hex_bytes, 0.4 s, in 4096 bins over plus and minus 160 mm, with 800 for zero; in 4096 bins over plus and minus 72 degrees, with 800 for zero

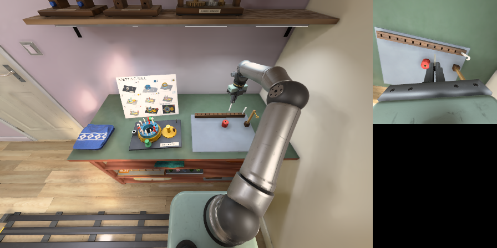R 313 541 657, 0 100 0, 95 0 30, 4. Base. Head 0 50. Camera 724, 0 77 64, 100 0 0

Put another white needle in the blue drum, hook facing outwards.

8932CF7B27FE80B5B1FFF800800800800800
